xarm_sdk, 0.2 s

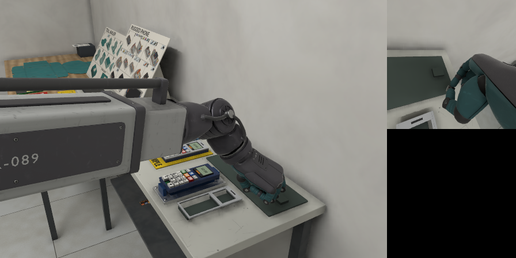R 691 -66 41, 18 15 -97, 52 -85 -4, 0, tips 18 37 104, 19 57 103, 7 34 81, -8 30 74, -17 31 66. Base. Camera 176 -379 479, 63 64 -43, 72 -70 1
arm.set_servo_cartesian([690.8, -66.2, 40.5, -177.7, -13.2, 30.8])
arm.set_gripper_position(0)
arm.move_thumb(17.7, 37.2, 104.1)
arm.move_index(19.1, 56.5, 103.4)
arm.move_middle(6.8, 34.1, 81.5)
arm.move_ring(-8.2, 30.2, 73.9)
arm.move_little(-17.4, 31.4, 65.7)
base.move(0.0, 0.0, 0.0)

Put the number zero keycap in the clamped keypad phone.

arm.set_servo_cartesian([683.5, -54.5, 46.2, -176.7, -13.2, 47.1])
arm.move_thumb(17.7, 37.2, 103.1)
arm.move_index(19.1, 55.6, 103.5)
arm.move_middle(6.8, 34.8, 83.3)
arm.move_ring(-8.2, 30.5, 74.0)
arm.move_little(-17.3, 31.7, 68.0)
base.move(0.1, 0.0, 0.0)
